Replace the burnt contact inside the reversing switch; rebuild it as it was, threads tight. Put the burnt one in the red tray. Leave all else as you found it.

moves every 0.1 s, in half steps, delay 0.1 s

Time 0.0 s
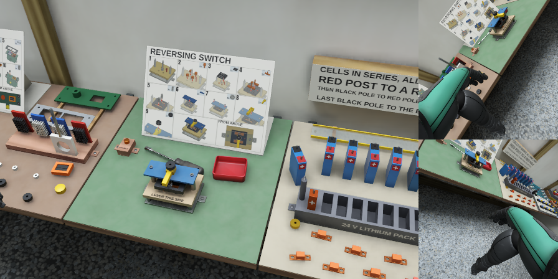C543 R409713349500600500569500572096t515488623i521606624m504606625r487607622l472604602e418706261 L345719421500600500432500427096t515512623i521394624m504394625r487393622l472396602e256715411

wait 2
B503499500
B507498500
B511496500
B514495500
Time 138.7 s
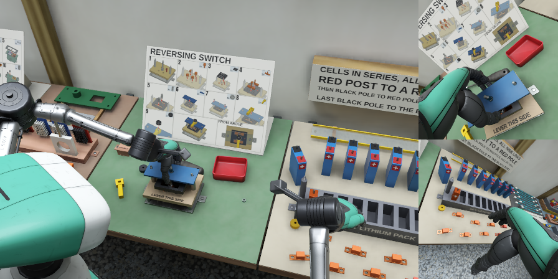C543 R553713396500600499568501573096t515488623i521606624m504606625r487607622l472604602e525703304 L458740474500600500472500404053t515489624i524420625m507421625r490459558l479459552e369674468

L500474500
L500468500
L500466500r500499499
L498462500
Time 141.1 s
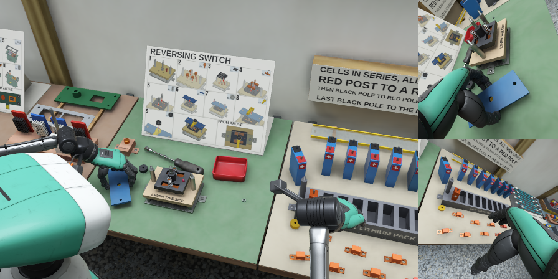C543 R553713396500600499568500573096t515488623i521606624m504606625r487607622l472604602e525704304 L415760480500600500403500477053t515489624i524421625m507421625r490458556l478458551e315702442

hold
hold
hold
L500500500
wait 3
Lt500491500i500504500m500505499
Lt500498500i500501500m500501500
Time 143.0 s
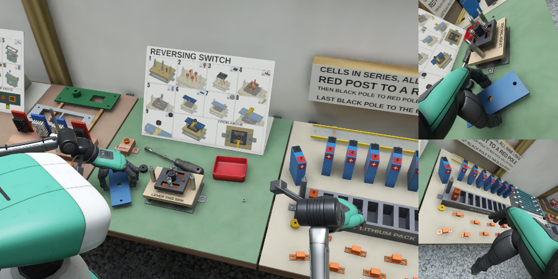C543 R553713396500600499568500573096t515488623i521606624m504606625r487607622l472604602e525704304 L415761480500600500403500477068t515495624i524412625m507412625r490459561l479461556e316702442

L498492500r500500502
L498476498r500500502l500500502
L500462500
L500458500l500500502
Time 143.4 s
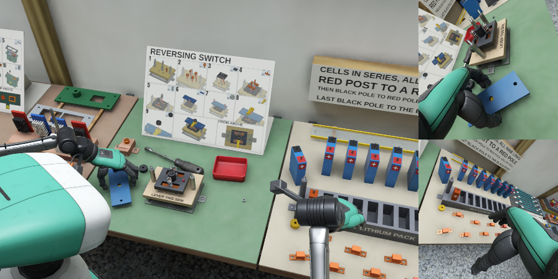C543 R553713396500600499568501573096t515488623i521606624m504606625r487607622l472604602e525704304 L415760480500600500403500477068t515495624i524412625m507412625r490460565l478461558e315701442

L500466500
hold
hold
L500500500
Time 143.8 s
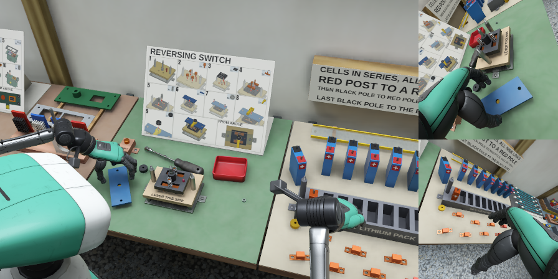C543 R553713396500600499568501573096t515488623i521606624m504606625r487607622l472604602e525704304 L415752480500600500403500477068t515495624i524412625m507412625r490460566l478461560e315701441

hold
Li500499500
Lt500503501i498496501m499510497
Lt500509500i495490500m498527486
Lt500514499i493486499m499541464
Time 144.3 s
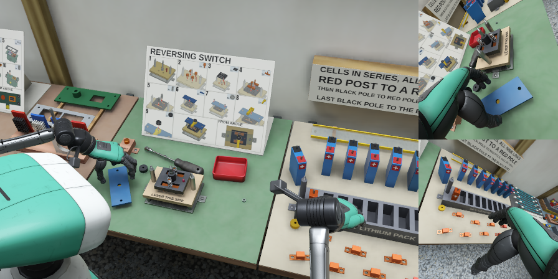C543 R553713396500600499568501573096t515488623i521606624m504606625r487607622l472604602e525704304 L415752480500600500403500477069t515497625i523409626m506418623r490460566l478461560e315701442

Lt500513498i494488498m501531457
Lm501515470
hold
Lm500501494
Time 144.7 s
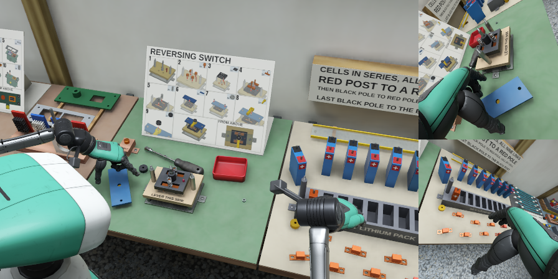C543 R553713396500600499568501573096t515488623i521606624m504606625r487607622l472604602e525704304 L415752480500600500403500477071t515511623i516395624m506456579r490460566l478461560e315701442

Lt500501500
hold
hold
L504482499t500490501i499504501
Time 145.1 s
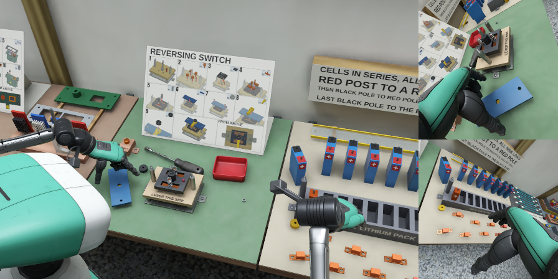C543 R553713396500600499568501573096t515488623i521606624m504606625r487607622l472604602e525704304 L415752480500600500403500477072t515513623i516395624m506457575r490460566l478461560e315701442

L509464497500498500500t500488502i499509502
L517458495500484500500t500489501i500511501
L526466492500468500500t500489500i500513500
L530474491500450502500t500490500i500511500
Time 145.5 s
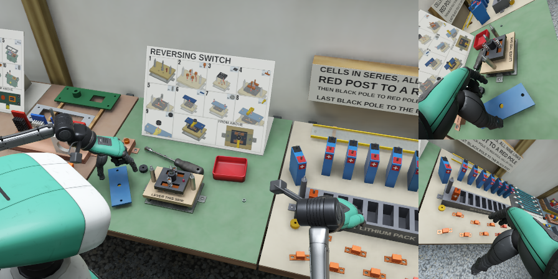C543 R553713396500600499568501573096t515488623i521606624m504606625r487607622l472604602e525704304 L417747480500600500404500473056t515501625i515404626m506457575r490460566l478461560e316700442

L532480489500438502500t500489500i500511500
L538480488500430502500t500489500i500512500
L543476487500428500500t500490500i500511500
L547474487500428500500t500491500i500512500
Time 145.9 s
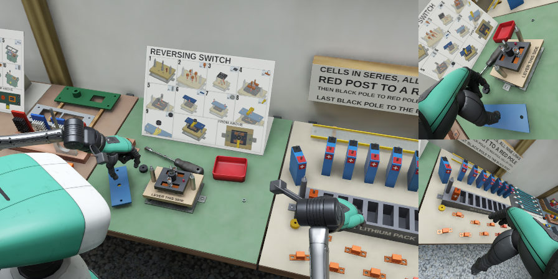C543 R553713396500600499568500573096t515488623i521606624m504606625r487607622l472604602e525704304 L425741478499600500427500432032t515486625i515421626m506457575r490460566l478461560e321696449

L547476487500430502500t500491500i500511500e594448568
Re500496498 L547476487500430502500t500491500i500506500e607438562
L545474487500428502500t500500499
L543476487500428502500t501495498i501508498m500500498r500500499l501500499
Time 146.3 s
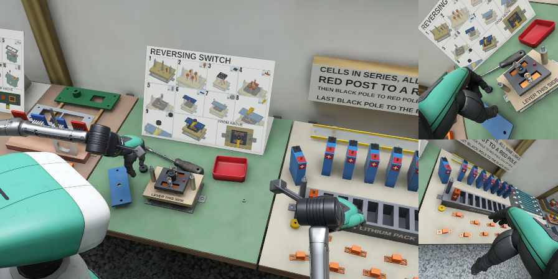C543 R553712397500600499568500573096t515488623i521606624m504606625r487607622l472604602e525703304 L434736475500600500463500407018t515477625i515432626m506457575r490460566l478461560e339686462

L547472487500428500500t500499500i500501500m500500499r500500501l501500500
L545476487500428500500t500494500i500505499r500500499l500500499
L543476487500430502500t501491498i501508498m500500497r500500497l500500498e617456503
L534482487500430502500t500500501i500499500m500500501r499500500l500500501e603444489
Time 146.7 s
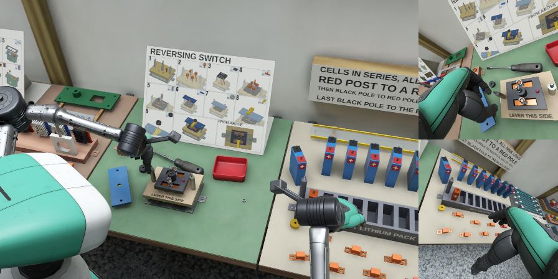C543 R553713396500600499568500573096t515488623i521606624m504606625r487607622l472604602e525703304 L444731472500600500520500402011t515472624i516436625m506457573r490460566l479461559e363677468

L526486492502430500500t499502501i499495501r500500501l500500501e587434476
L519492493502430500500t499504501r500500502e574438470
L519494495500434500500e571444465
L532514491500454500500e570466469
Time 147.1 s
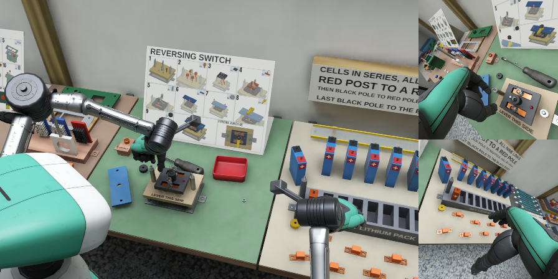C543 R553713396500600499568501573096t515488623i521606624m504606625r487607622l472604602e525703304 L450728470500600500564501423012t515472624i515434625m506457574r490460566l478461560e382665464

L542534489500476500500e566496480
L532556491500492500500e547520496
L514560498e528524503
L500550500
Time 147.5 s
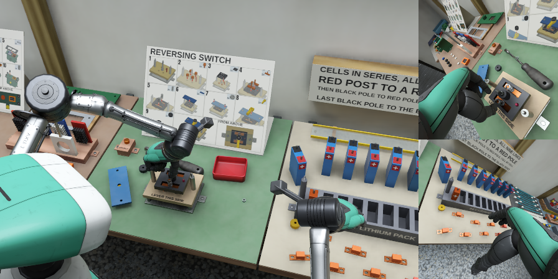C543 R553713396500600499568501573096t515488623i521606624m504606625r487607622l472604602e525703304 L456735468499600500576501435012t515473624i515434625m506457574r490460566l478461560e396662460

L498532500
L498514500
L500504500
hold
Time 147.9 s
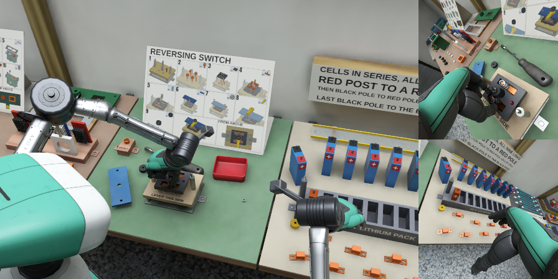C543 R553713396500600499568500573096t515488623i521606624m504606625r487607622l472604602e525703304 L457743468500600500576500434012t515473624i515434625m506457574r490460566l478461560e397665461

hold
Lt500497500i500502500
L498500498t500495500i500504500
Li500504500
Lt500496500i500505500
Lt500496500i500505500
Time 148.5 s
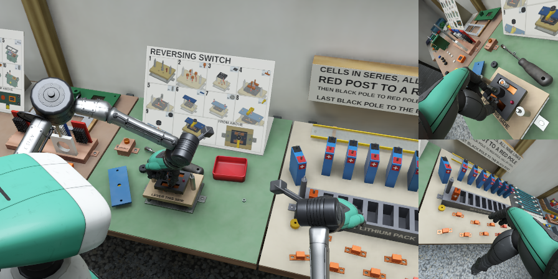C543 R553713396500600499568501573096t515488623i521606624m504606625r487607622l472604602e525703304 L456743468500600500575500434007t515469624i515437625m506457574r490460566l478461560e397665461

Li501505500
Lt500498500i501505500
Lt500497499i500504499r500500499
Lt501493497i501506497m500500497r500500497l501500497
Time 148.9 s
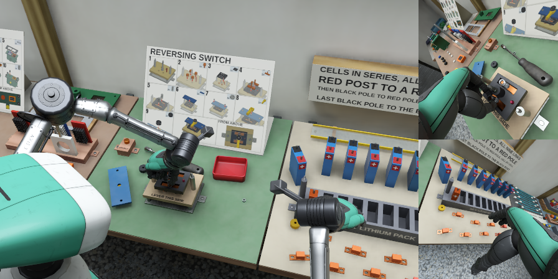C543 R553713396500600499568501573096t515488623i521606624m504606625r487607622l472604602e525703304 L456743468500600500575500434003t515467625i516441626m506457574r490460566l478461560e397665461

hold
L500496500t501491498i501507498m500500497r500500497
L500488500m500500497r500500497l501500498
L500476500m500500497l501500498
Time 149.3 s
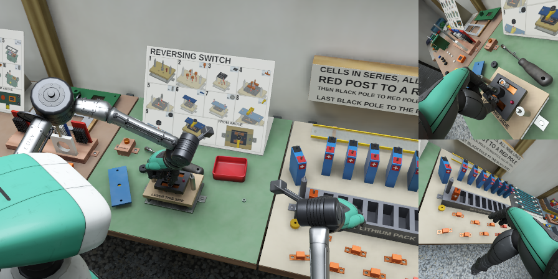C543 R553713396500600499568501573096t515488623i521606624m504606625r487607622l472604602e525703304 L456743468500600500575500434002t515466624i516442625m506457571r490460563l479461557e397665461

L500470500i501508498m500500497r500500497l500500498
L500468500t501493498m500500497l500500498
L498466498
L499464494500502500500m500500497r500499498l500499498
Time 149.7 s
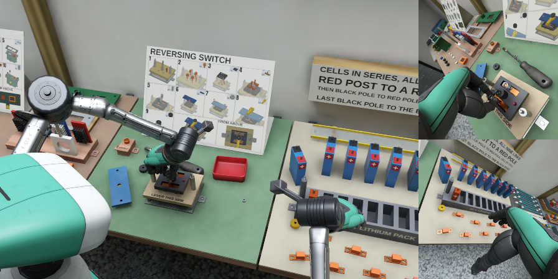C543 R553713396500600499568501573096t515488623i521606624m504606625r487607622l472604602e525703304 L456737468500600500575500434001t515465624i516442626m506456568r490460560l479461554e396663461

L497474481500516500500
L497492467500532500500
L496516453500550500500m500499499r500498499l500499499e484488499
L493532442498562500500e484494501
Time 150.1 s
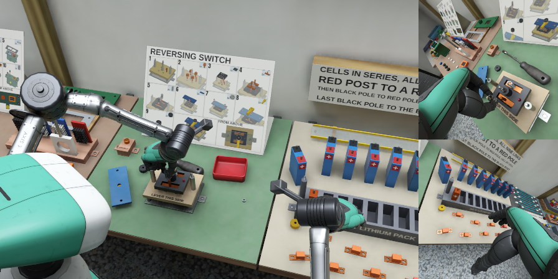C543 R553713396500600499568501573096t515488623i521606624m504606625r487607622l472604602e525703304 L456732464500600500568500426002t515466624i516442626m506456565r490459558l478460552e393661460

L494536440498568500500e481496503
L494536448498566500500e481500505
L495538455500558500500
L495548459500544500500
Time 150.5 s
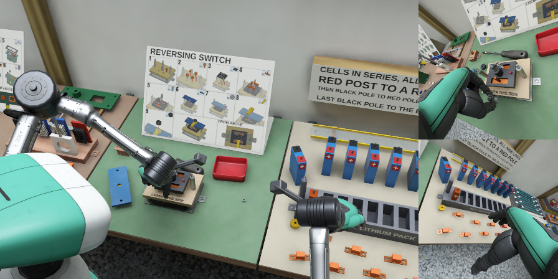C543 R553713396500600499568501573096t515488623i521606624m504606625r487607622l472604602e525703304 L455739453500600500528500404002t515466624i516442626m506455564r490458557l478459552e390660460

L495562467500526500500
L498568477
L498556488
L499538494
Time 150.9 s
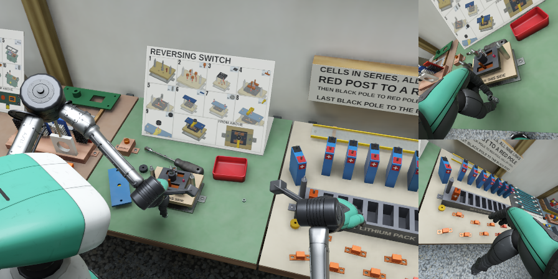C543 R553713396500600499568500573096t515488623i521606624m504606625r487607622l472604602e525703304 L454751446500600501506501400002t515466624i516442626m506455564r490458557l478459552e393664462

L500524500e512510500
L500516500e508504499
L500508500e504500499
hold
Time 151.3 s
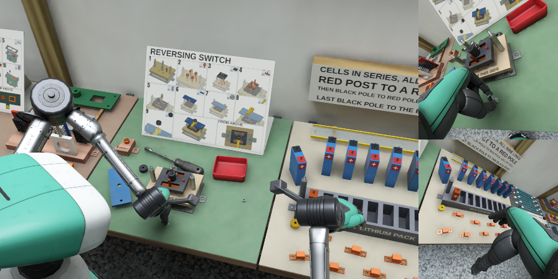C543 R553713396500600499568501573096t515488623i521606624m504606625r487607622l472604602e525703304 L455757445500600500507500400002t515466624i516442626m506455564r490458557l478459552e396667462

hold
hold
Lt501494498i501506498
Lt500498500i500502500
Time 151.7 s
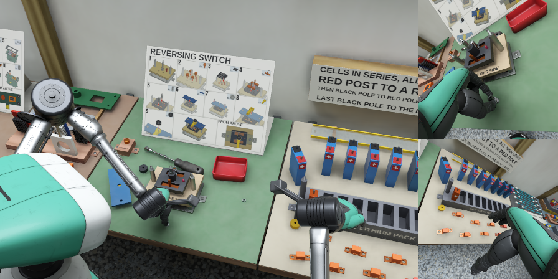C543 R553713396500600499568501573096t515488623i521606624m504606625r487607622l472604602e525703304 L455758445500600500507500400002t515466624i516442626m506455564r490458557l478459552e397666462

Lt500501500i500499500
Lt500501500i500499500
Lt500502500i500498500
Lt500502500i499497500
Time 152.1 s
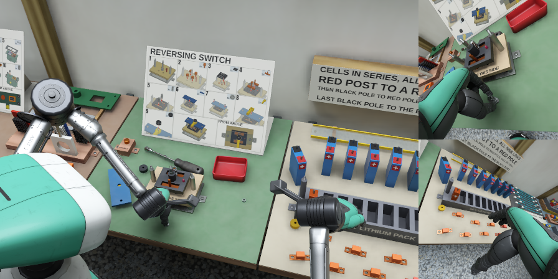C543 R553713396500600499568500573096t515488623i521606624m504606625r487607622l472604602e525703304 L455758445500600500507500400005t515467625i516441626m506455564r490458557l478459552e397666462

Lt500505500i499493500m500500502r500501501l500500501
Lm500501505r500501502l500501504
L500498500m500500504r500502506l500501503
Lm500501506l501502503
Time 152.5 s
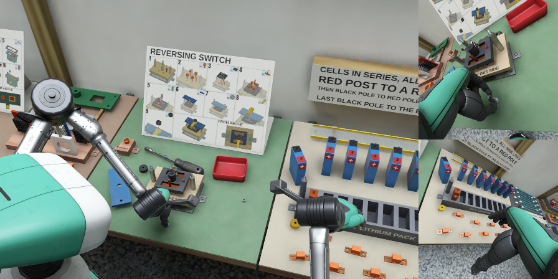C543 R553713396500600499568501573096t515488623i521606624m504606625r487607622l472604602e525703304 L455758445500600500507500400010t515471625i515436626m506455566r490458558l478459552e397667462

Lm500501505r500500504l501501503
Li500500499r500500503l501501503
Lm500500502
Lr500500502l500500502
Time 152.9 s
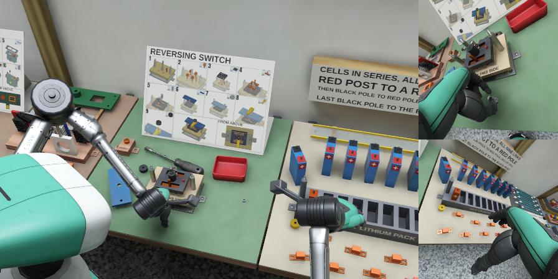C543 R553713396500600499568501573096t515488623i521606624m504606625r487607622l472604602e525703304 L455758445500600500507500400013t515473625i515433625m507457573r491460565l479461558e396666462

L498496500
L498478500
L500460502
L504444515500506500500
L506440525498516500500
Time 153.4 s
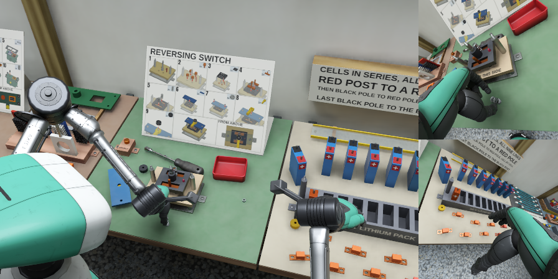C543 R553713396500600499568501573096t515488623i521606624m504606625r487607622l472604602e525703304 L454755445500600500507500400013t515473625i515433625m507457574r491460566l479461559e394665462

L504456525498538500500e436480506
L503476521500560500500e428490508
L504482525500572498500e413502510
L505478533498574498500e394528517
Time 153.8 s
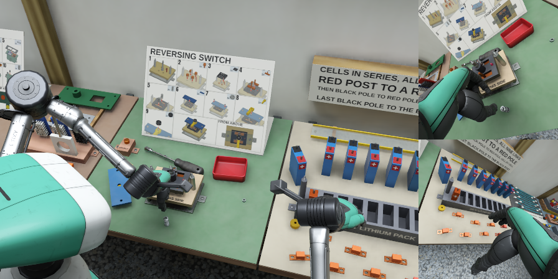C543 R553713396500600499568500573096t515488623i521606624m504606625r487607622l472604602e525703304 L455745450500600500482500402013t515473625i515433625m507457574r491460566l479461559e382661463

L506474539498574498500e392550517
L507476542500574498500e400566514
L507476542500574498500
L505476541500574498500
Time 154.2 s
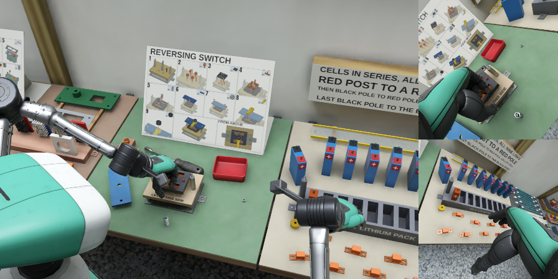C543 R553713396500600499568500573096t515488623i521606624m504606625r487607622l472604602e525703304 L457740458499600500435499424013t515473625i515433625m507457574r491460566l479461559e361669466

L505474541500574498500
L507474542501574496500
L507474542501572496500
L506478539500572498500
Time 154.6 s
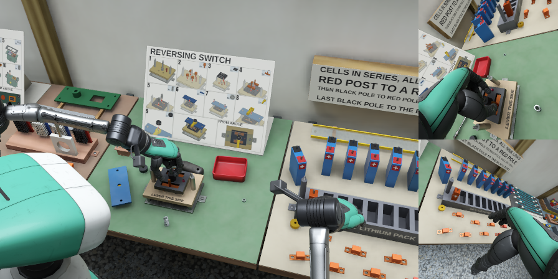C543 R553713396500600499568500573096t515488623i521606624m504606625r487607622l472604602e525703304 L458735467499600500406499467013t515473625i515433625m507457574r491460566l479461559e350676465

L505482531502574498500
L504488525502572498500e527510510
L506498527500562498500e533508511
L507510532500548500500e540508513
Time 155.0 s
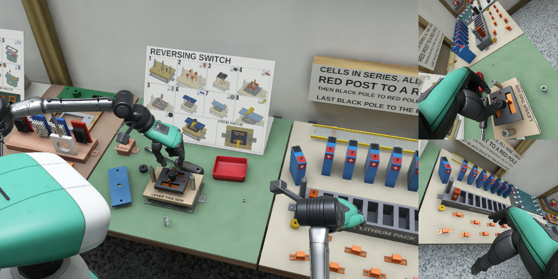C543 R553713396500600499568500573096t515488623i521606624m504606625r487607622l472604602e525703304 L459732473500600500401500512013t515473625i515433625m507457574r491460566l479461559e353679467

L506536525500528500500
L502556514
L499554504
L498534502
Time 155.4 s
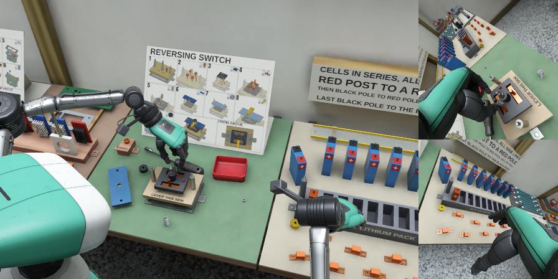C543 R553713396500600499568500573096t515488623i521606624m504606625r487607622l472604602e525703304 L460738478500600499408500540013t515473625i515433625m507457574r491460566l479461559e359682469

L498516500
hold
hold
hold
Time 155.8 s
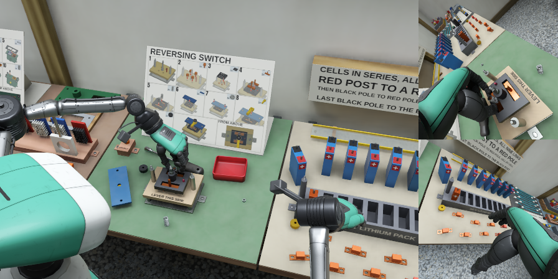C543 R553713396500600499568501573096t515488623i521606624m504606625r487607622l472604602e525703304 L460743479500600500408500540013t515473625i515433625m507457574r491460566l479461559e359684469

Lt500494500i500504500
L502500500
Li500504500
Lt500495500i500504500
Lt500495500i500504500
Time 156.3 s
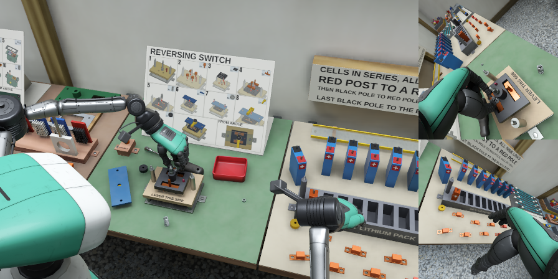C543 R553713396500600499568501573096t515488623i521606624m504606625r487607622l472604602e525703304 L460743479500600500408500540006t515467625i515437625m507457574r491460566l479461559e359684469

Lt500495500i500504500
Lt500498499i500501500
Lt501494498i501505498m500500499r500500499l500500499
Lt501492497i501507497m500500497r500500497l501500497
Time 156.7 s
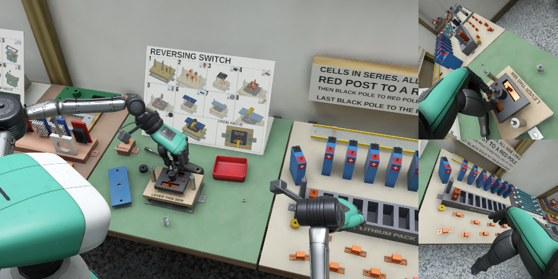C543 R553713396500600499568500573096t515488623i521606624m504606625r487607622l472604602e525703304 L460743479500600500408500540002t515465625i515439626m507457574r491460566l479461559e359684469

Li501507498
Lm500500497r500500497l501500497
L500496500t501495499i501504499m500500497r499500497l500500498
L500486500t501496499m500500497l500499498
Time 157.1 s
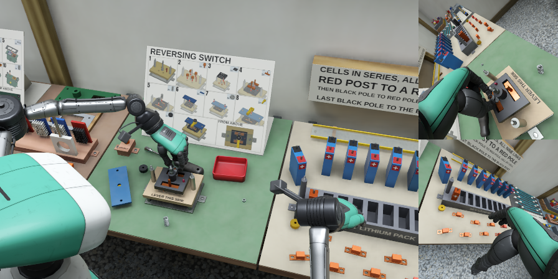C543 R553713396500600499568501573096t515488623i521606624m504606625r487607622l472604602e525703304 L460743479500600500408500540000t515464624i516440625m507457570r491460562l479461556e359684469

L500476498r500499498
L498470498i500504499
L498466500
L500460500e498482498
